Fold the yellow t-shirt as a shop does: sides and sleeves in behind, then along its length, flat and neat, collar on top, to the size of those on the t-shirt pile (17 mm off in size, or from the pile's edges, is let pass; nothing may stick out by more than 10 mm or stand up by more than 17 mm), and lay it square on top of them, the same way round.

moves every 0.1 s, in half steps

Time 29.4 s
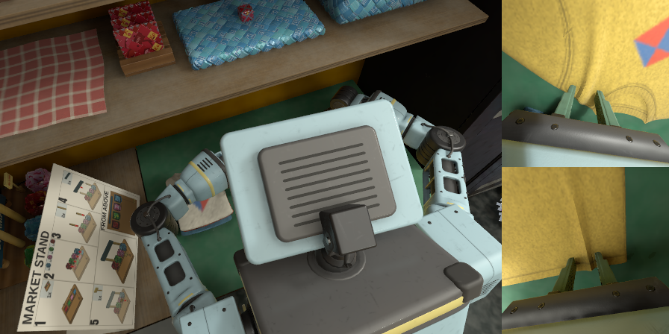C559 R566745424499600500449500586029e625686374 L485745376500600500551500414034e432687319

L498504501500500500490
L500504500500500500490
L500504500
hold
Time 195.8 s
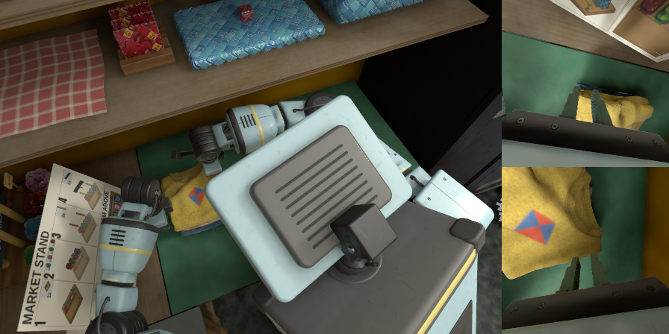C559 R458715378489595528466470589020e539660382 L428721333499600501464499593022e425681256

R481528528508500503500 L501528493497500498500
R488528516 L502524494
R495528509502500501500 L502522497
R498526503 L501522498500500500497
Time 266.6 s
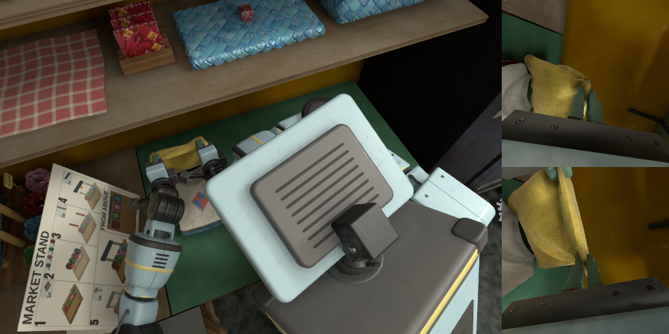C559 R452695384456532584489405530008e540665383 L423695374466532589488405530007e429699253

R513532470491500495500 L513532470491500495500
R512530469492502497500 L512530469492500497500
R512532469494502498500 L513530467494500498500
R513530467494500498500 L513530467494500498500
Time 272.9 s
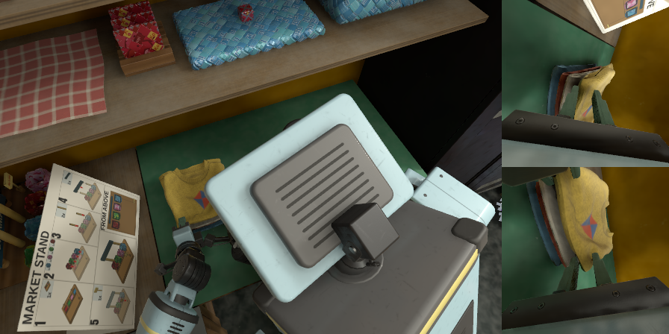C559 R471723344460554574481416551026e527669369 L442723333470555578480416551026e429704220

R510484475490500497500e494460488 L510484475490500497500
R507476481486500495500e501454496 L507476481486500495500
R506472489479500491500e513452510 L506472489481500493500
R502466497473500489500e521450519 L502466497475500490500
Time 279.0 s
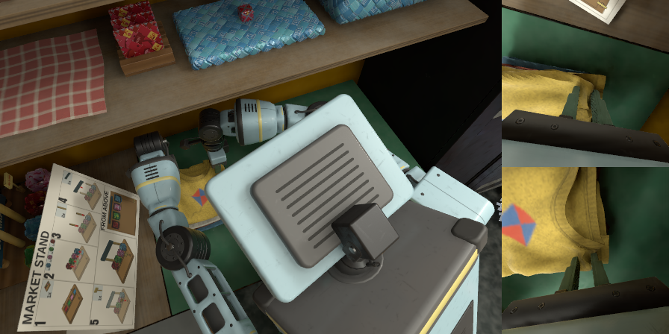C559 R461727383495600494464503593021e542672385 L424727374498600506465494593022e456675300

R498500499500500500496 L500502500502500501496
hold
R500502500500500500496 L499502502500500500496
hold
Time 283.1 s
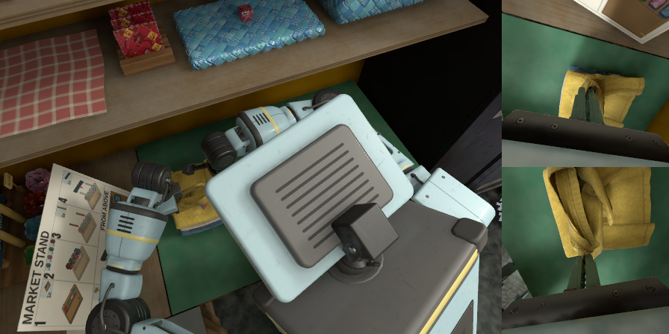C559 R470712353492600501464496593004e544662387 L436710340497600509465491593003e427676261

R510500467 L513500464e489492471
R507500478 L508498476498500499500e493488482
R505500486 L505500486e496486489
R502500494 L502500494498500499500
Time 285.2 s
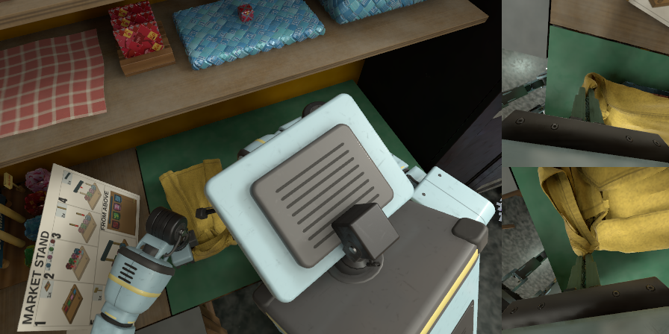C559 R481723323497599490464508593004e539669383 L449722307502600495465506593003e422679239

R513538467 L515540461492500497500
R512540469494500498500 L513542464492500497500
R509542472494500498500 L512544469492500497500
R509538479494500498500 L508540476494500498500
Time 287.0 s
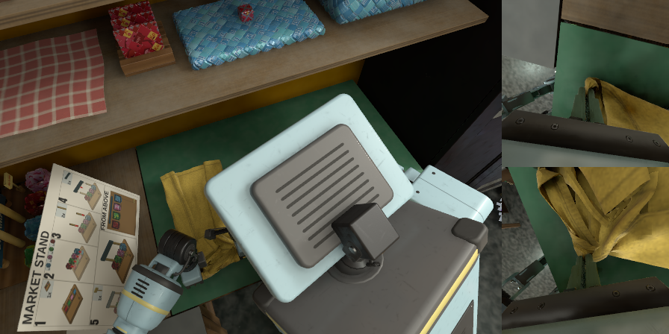C559 R484742315498599485465514592004e538681381 L452741298505599487465514593003e423688232

hold
R500504500 L500504500
hold
hold
R500502500501500498518 L500500500500500500518
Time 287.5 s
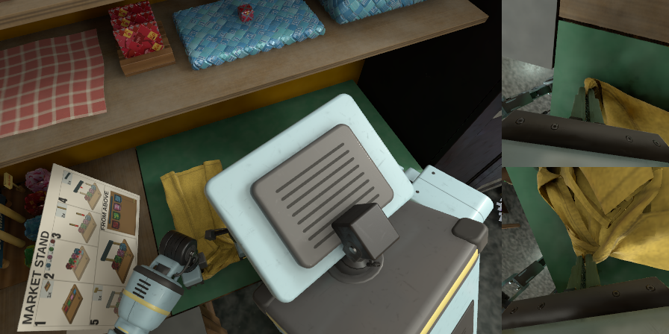C559 R484742315498599484465514593004e538682381 L452742298505599487465514593003e423689232

hold
hold
hold
hold
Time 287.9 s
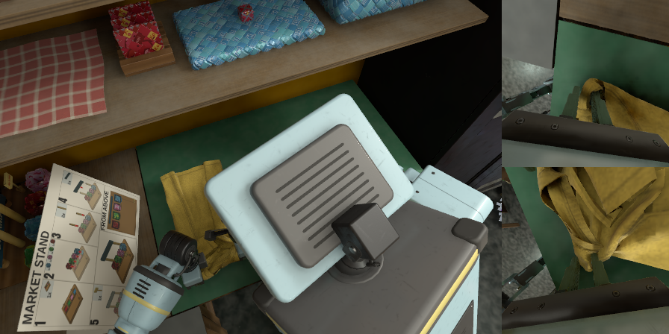C559 R484743315499599485465514593022e538682380 L452742298505599487465514593021e423689232

R502500497 L501500496e498492499
R503500492 L502500491
R505498484 L505498484
R508496476 L511496476
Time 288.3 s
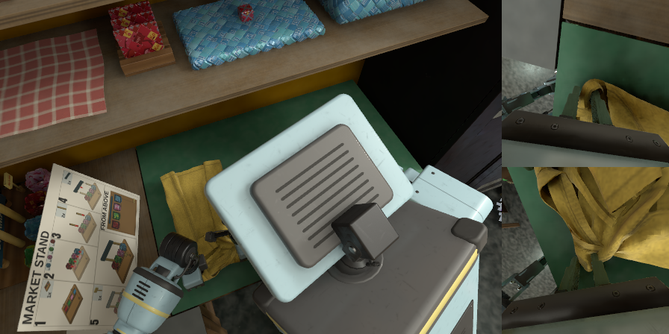C559 R485743313499599485465513593022e537682380 L453742296505599487465514593021e423688230

R513492467 L514492465
R516490459 L516488457
R515484461 L514480463
R513476467 L510472475502500501500
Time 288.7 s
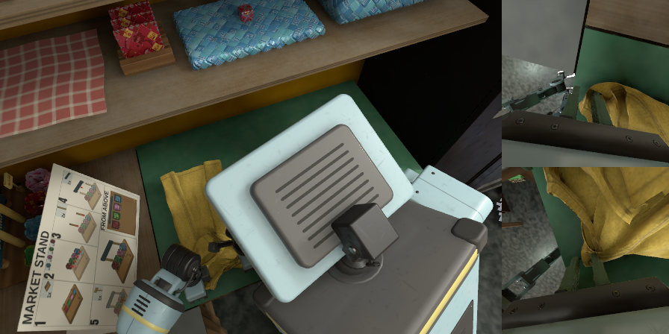C559 R488740305498599485465513593022e534681377 L456739288505599487465514593021e423686223

R508466486502500501500 L503460492503500502500
R503456502503500502500 L499452507506500502500
R497452510506500502500e499460504 L495452516506500502500
R496454515509500502500 L492456517506500502500
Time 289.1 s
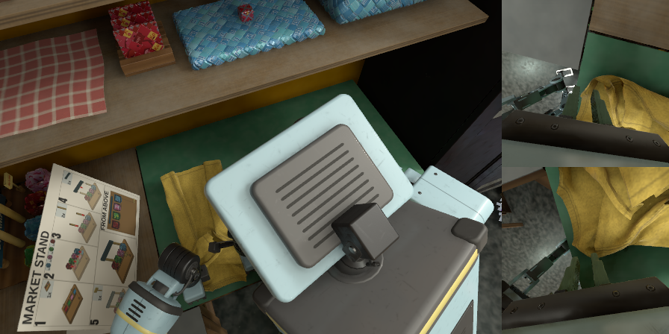C559 R489731304497599488465510593022e533675377 L456730288503600491464509593021e423682223

R495456516508500503500 L491458521506500502500
R494460521506500502500 L489462527506500502500
R492462529506500502500 L489466534506500502500
R490466533506500502500 L485470539506500502500
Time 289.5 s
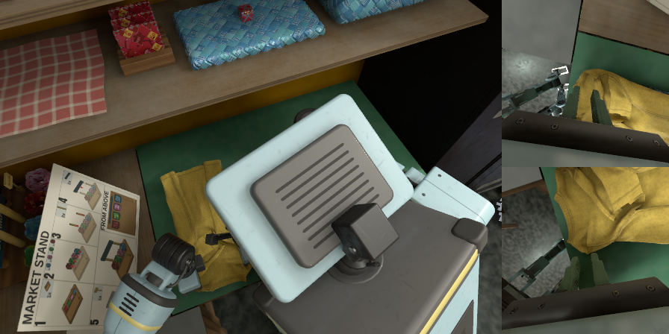C559 R488722309495600493464505593022e534669378 L454721294502600496464504593021e422679226

R490468535504500501500 L484472541e497484530
R489472537504500501500 L484476541503500502500e497484530
R489478534504500501500 L486482537503500502500
R491486528 L488488531504500501500
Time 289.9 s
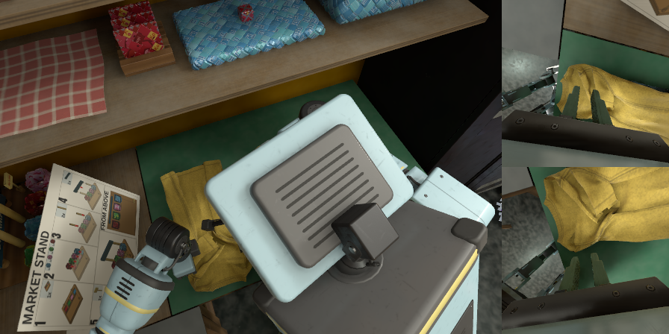C559 R485716317494600496464501593022e536665380 L450716303500600498464502593021e421676233

R493490519502500501500 L491492521
R496494512502500501500 L495496514
hold
hold
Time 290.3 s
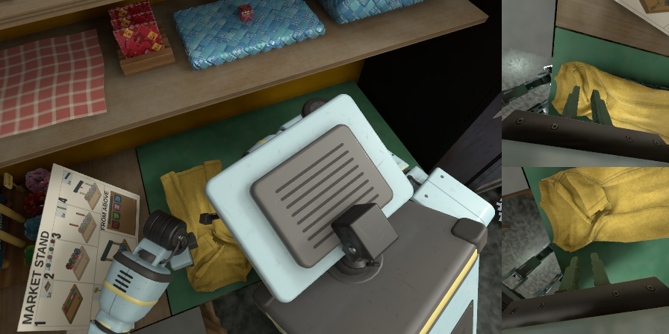C559 R484714320494600497464500593022e538664381 L449715306500600500464500593021e421676235

hold
L498500503500502500540
L495498509500504500540
L494496518500506500540
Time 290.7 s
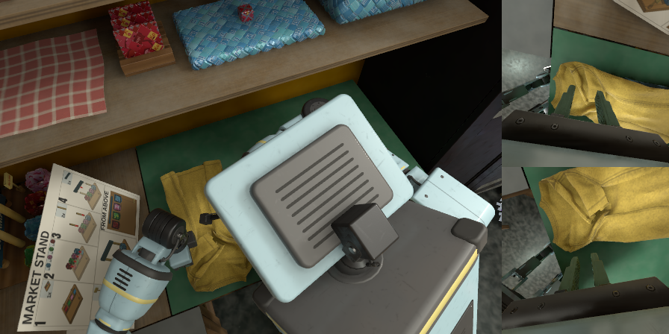C559 R484715320494600497464500593022e538664381 L448714307500600500466500594044e421676236

L493494525500510500540
L490492535499516502540
L490490543500520503540e503480538
L490492545502522501530e503470532
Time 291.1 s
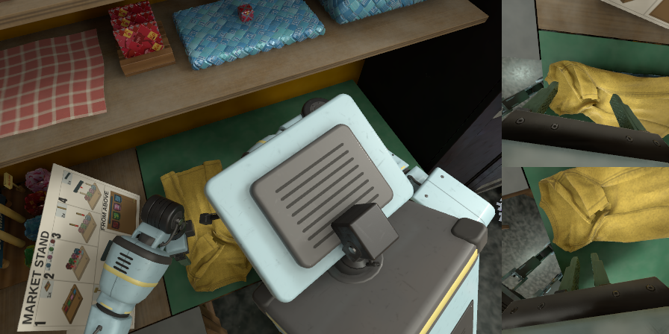C559 R484714320494600497464500593022e538664381 L446712316499600500478500598102e422674243

L490492545502522501500
L490494545500524500500
L490494545500526500500
L492496547500526503500
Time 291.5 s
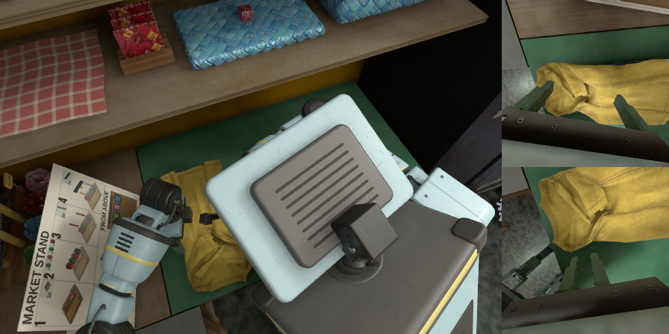C559 R484715320494600497464500593022e538664381 L444711326499600500497500600110e423671252

L493498545500526503500
L493500545502528501500
L495500546502530501500
L497500546502532501500
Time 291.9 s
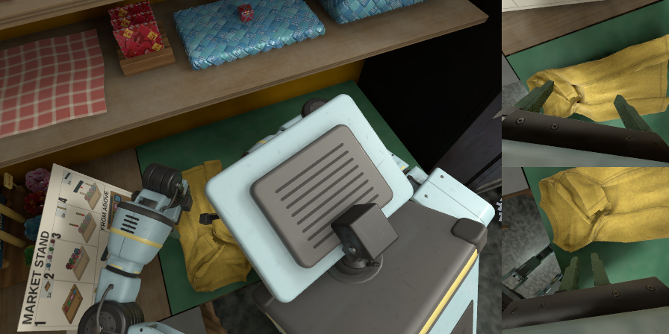C559 R484715320494600497464500593022e538664381 L443711336498600500519500598110e426670260

L499500547500534503500
L500502548500534503500
L503504548502536501500
L503504548502536501500
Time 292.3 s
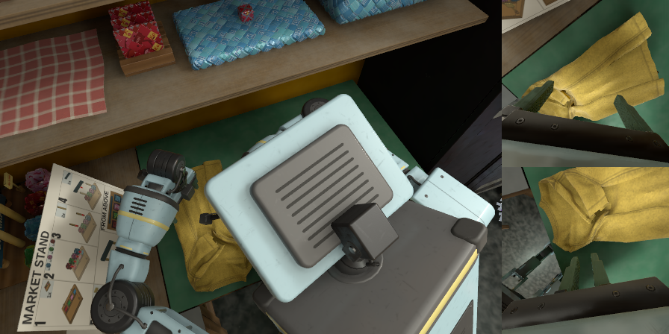C559 R484715320494600497464500593022e538664381 L443711346497600501545500589110e430670270

L502502547503536502500
L502502547503536502500
L502504547502536501500
L500506546502534501500
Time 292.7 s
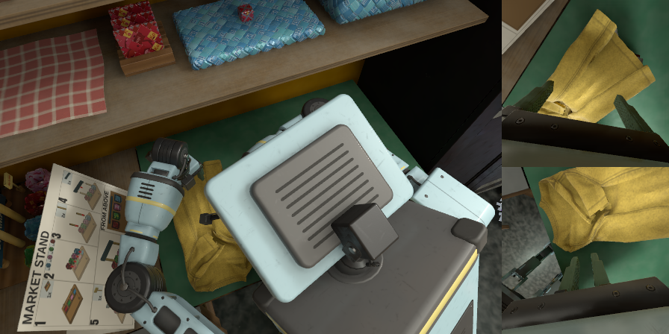C559 R484715320494600497464500593022e538664381 L444712357497600503568500573110e435669278

L500508546502534501500
L500512543502534501500
L500516543502532501500
L500520543503530502500
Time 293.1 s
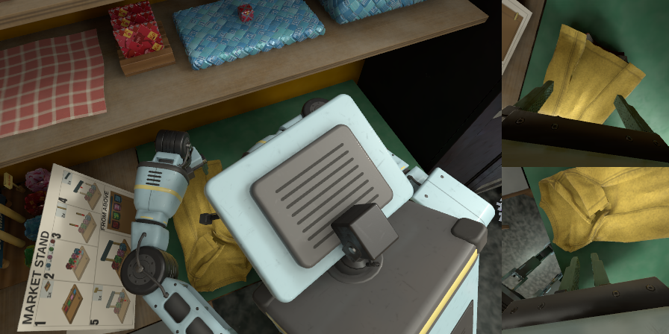C559 R484715320494600497464500593022e538664381 L444715366497600505584500554110e441670286

L498522542502530501500
L497520536503526500500
L498516529503520500500
L498512519502514501500
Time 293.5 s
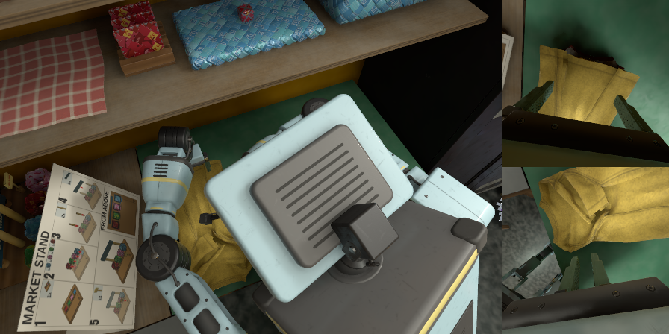C559 R484715320494600497464500593022e538664381 L443719374498600506592500538110e447671293

L500508510502508501500
L501502506
hold
L500500500500500500500
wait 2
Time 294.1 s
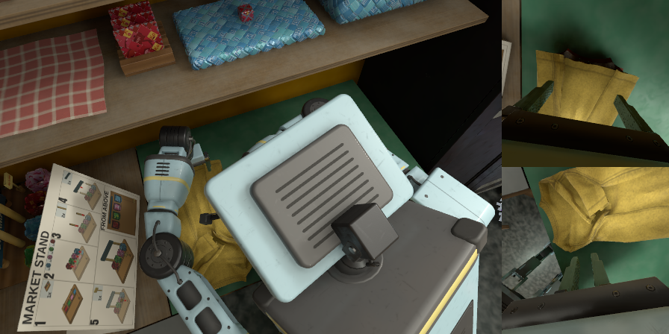C559 R484715320494600497464500593022e538664381 L443720375498600507593500536110e448671294

L497504500
L496510502
L495518504
L494522505
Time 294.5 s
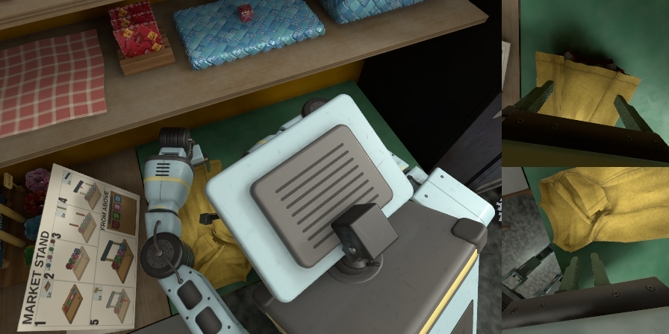C559 R484715320494600497464500593022e538664381 L443722375498600507593500536110e449672294

L496524502
L497524500
L500520500
L500514500
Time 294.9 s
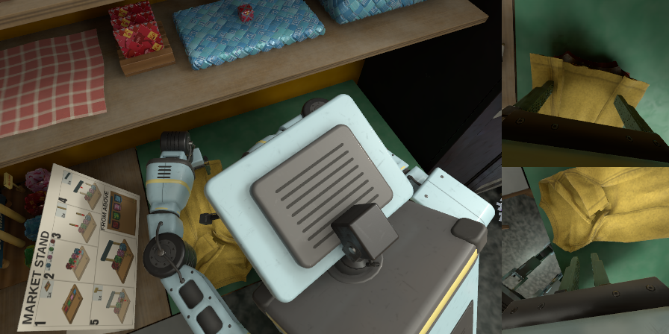C559 R484715320494600497464500593022e538664381 L442727375498600507593500536110e449675295

L500508500
hold
hold
L500502500
L500504500
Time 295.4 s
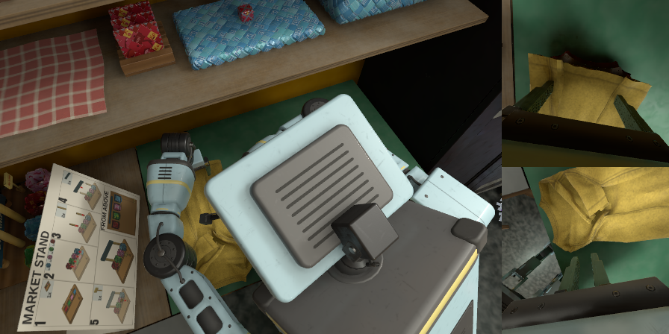C559 R484715320494600497464500593022e538664381 L442728375498600507593500536110e449675295

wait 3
L500504500
hold
L500504500
hold
hold
L500504500500500500496
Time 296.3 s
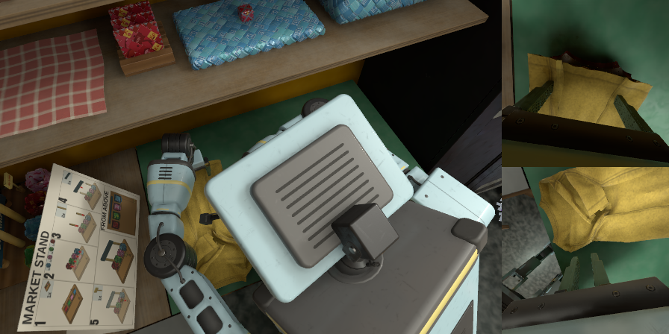C559 R484715320494600497464500593022e538664381 L442728375497600507593500536110e449675295

hold
L500504500498500499496
hold
L502504501500500500496
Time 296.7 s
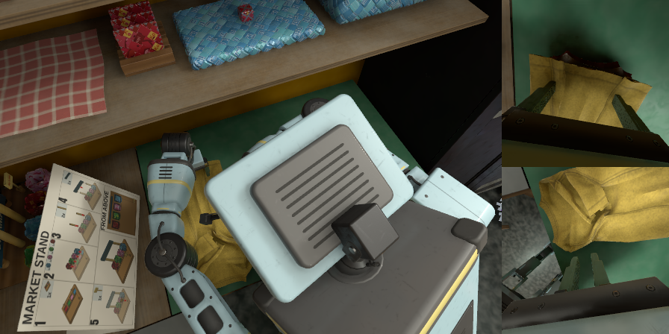C559 R484715320494600497464500593022e538664381 L442728375497600506593500536099e450675295

hold
L500504500501500498496
hold
L500504500500500500496
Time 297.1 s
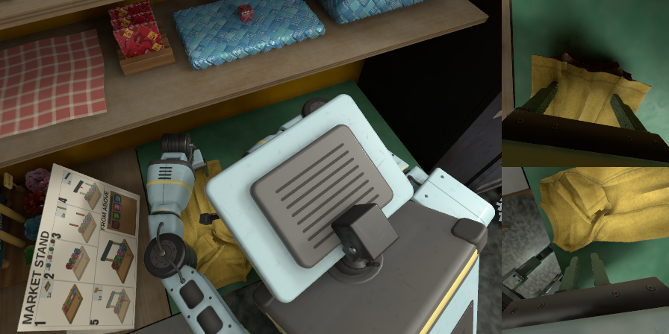C559 R484715320494600497464500593022e538664381 L442728375498600507593500536092e449675295

hold
L502504501500500500496
hold
L502504501500500500496
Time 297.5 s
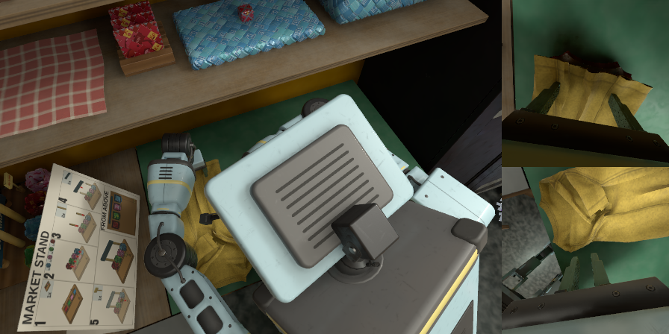C559 R484715319494600497464500593022e538664381 L442728375497600506593500536084e449675295

hold
L500504500501500498497
hold
hold
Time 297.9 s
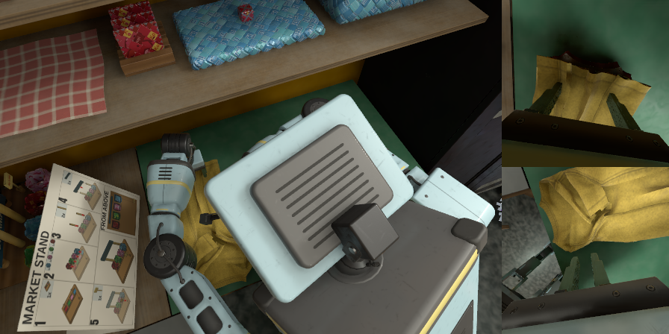C559 R484715320494600497464500593022e538664381 L442728375497600507593500536082e449676294

hold
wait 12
L497504500498500499516
L494504498
L492504497500500500500
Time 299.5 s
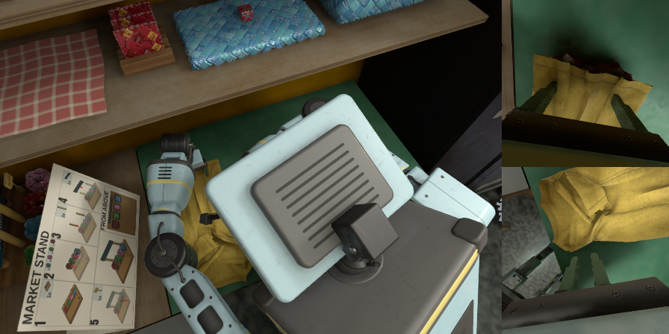C559 R485715320494600497464500593022e538664381 L441728375498600506593500536098e450675295

L491504495
hold
hold
hold
L497502500
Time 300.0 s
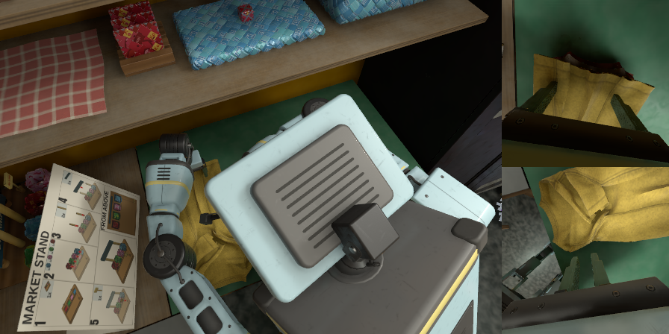C559 R485715320494600497464500593022e538664381 L441728375498600507593500536098e449675294

L497500500
hold
hold
L498504499
hold
L498504499
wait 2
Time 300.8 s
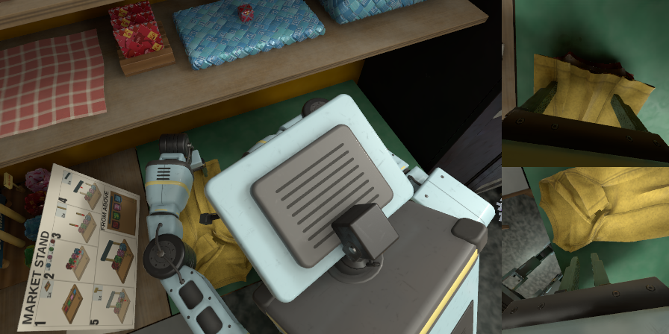C559 R484715320494600497464500593022e538664381 L441728375498600507593500536098e449675294

L502504501500500500512
L503504502
L506504502
L506504502
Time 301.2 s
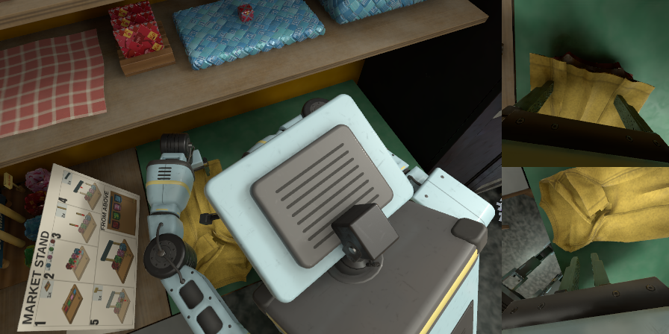C559 R484715320494600497464500593022e538664381 L441728375497600507593500536110e449675294

hold
hold
L504498501
L504492501
L503488502
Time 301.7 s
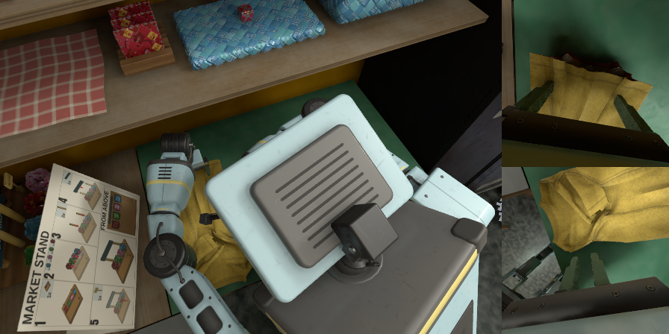C559 R484715320494600497464500593022e538664381 L442728375497600506593500536110e449675295

L502486501
hold
hold
hold
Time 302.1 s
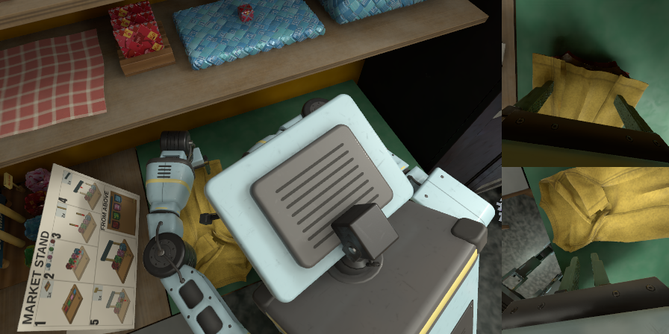C559 R484715320494600497464500593022e538664381 L442726375498600507593500536110e449674295

L491498498500500500460
L482494497499500502460
L472492494499500502460
L466494494499500502460
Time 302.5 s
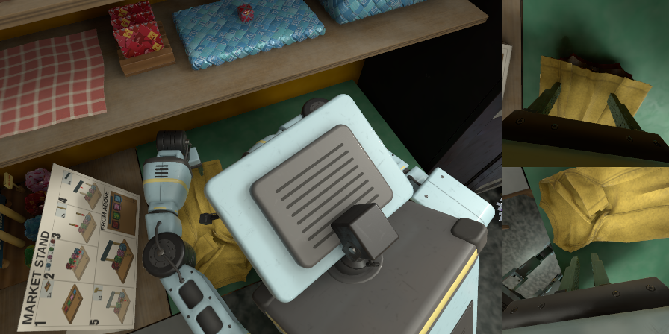C559 R484715320494600497464500593022e538664381 L438725375497600506593501536077e449673295

L462498493499500502460
L464502495500500503468
L471502495
L478502496499500502500
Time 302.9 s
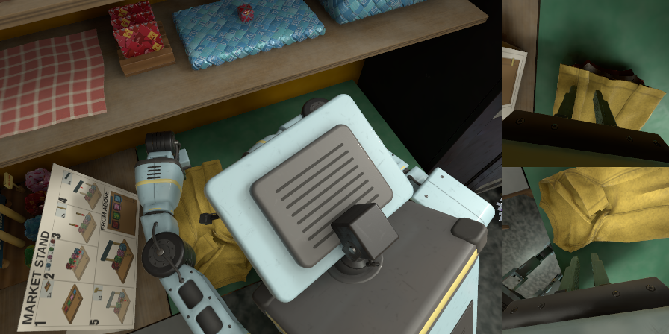C559 R484715320494600497464500593022e538664381 L431725373496600506593502536031e449673295

L488502499
hold
hold
hold
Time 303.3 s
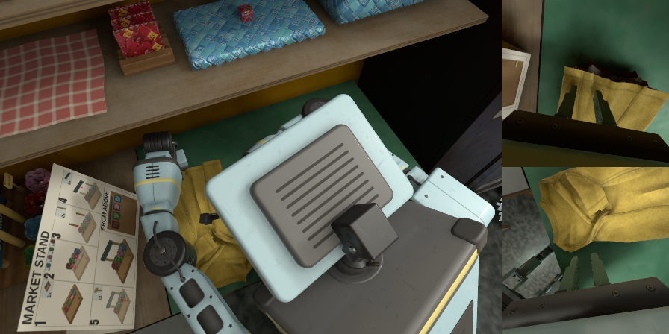C559 R484715320494600497464500593022e538664381 L429725373495600505593503536031e450673295

L500508500
L500516500
L500518500
L500516500
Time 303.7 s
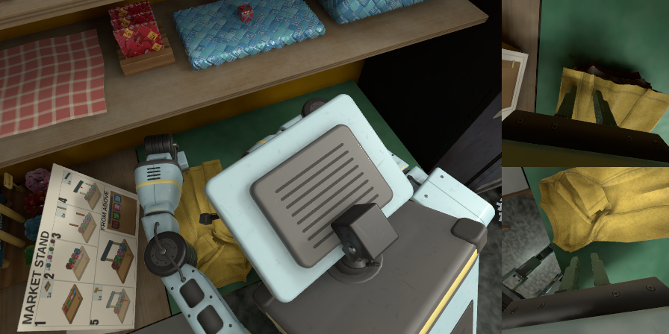C559 R484715320494600497464500593022e538664381 L429728373495600505593503536031e450674295

hold
hold
hold
L498504499500500500496
L497502498
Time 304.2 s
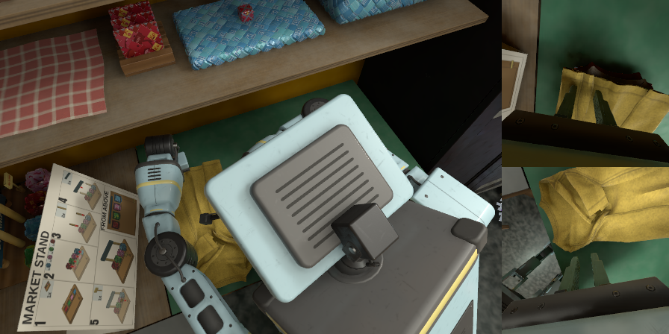C559 R484715320494600497464500593022e538664381 L429728373495600505593503536027e450675295

L496502499501500498496
L494502498
L494504498500500500496
L494504498
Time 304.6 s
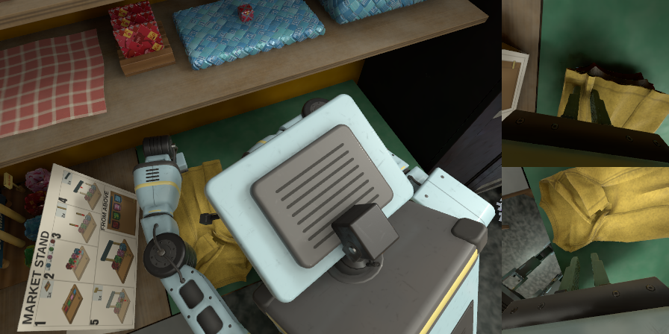C559 R484715320494600497464500593022e538664381 L428728373495600506593503536019e449675295

L496502499500500500496
L494502498
L494504498500500500496
L494504498
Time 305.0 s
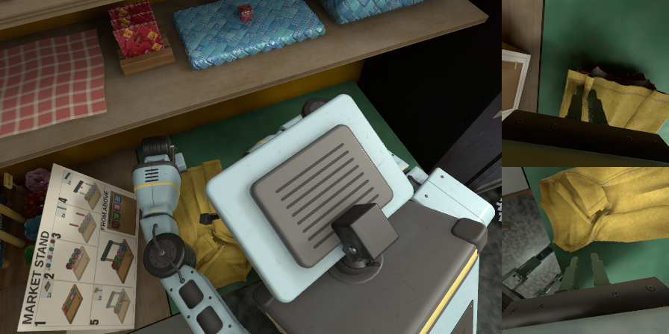C559 R484715320494600497464500593022e538664381 L427728373495600506593503536011e449674295

L496504499500500500497
hold
hold
hold
L498504499500500500497
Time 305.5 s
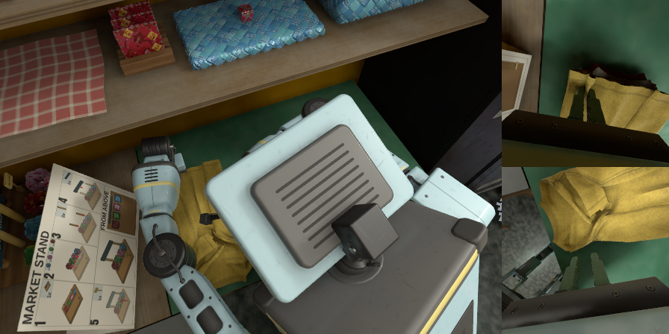C559 R484715320494600497464500593022e538664381 L427728372495600506593503536007e449674295

hold
hold
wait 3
L500500500
L500498500
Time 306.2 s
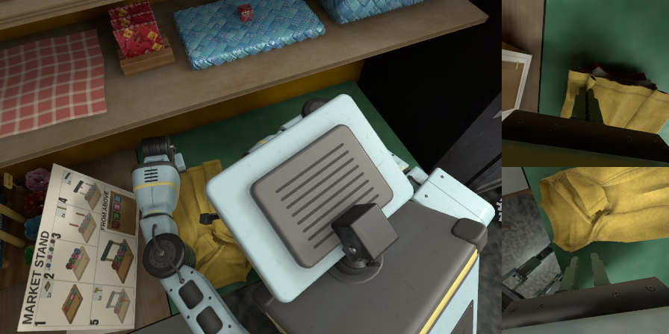C559 R484715320494600497464500593022e538664381 L427728372495600505593503536003e449674294

L500494500
L502490501
L508490503
L515492507
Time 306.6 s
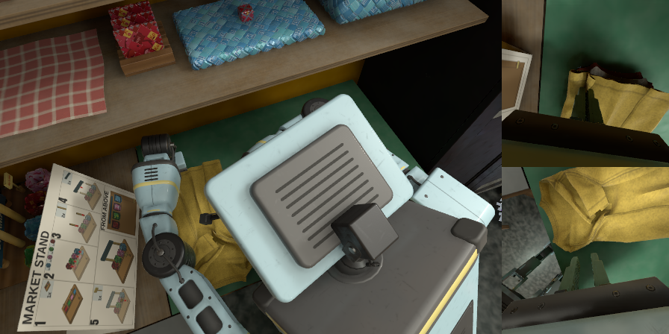C559 R484715320494600497464500593022e538664381 L428726373495600506593503536003e449674294

L519494507
L519496507
L517500508
L517502508
